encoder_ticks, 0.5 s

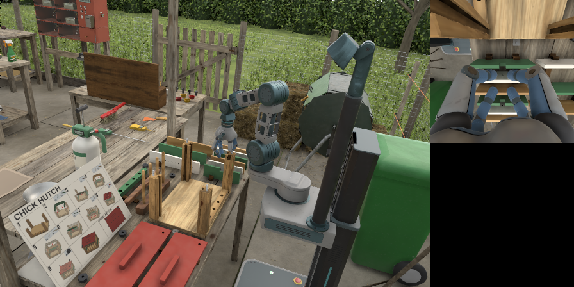R joints 10 21 -9 135 0 54 14, 433 -157 158, -1 0 -100, 70 -71 0, 37, tips 0 -28 157, 28 0 157, 0 28 157, -28 0 157. Torso joints 584. Base. Camera 51 1245 950, 26 -85 -45, -94 -33 8
2160,2292,1947,3585,2051,2663,2205,37,0,-28,157,28,0,157,0,28,157,-28,0,157,584,0,0,2048

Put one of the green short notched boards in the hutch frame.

2144,2289,2078,3674,2047,2437,2232,37,0,-27,157,28,0,157,0,28,157,-28,0,157,584,0,0,2048
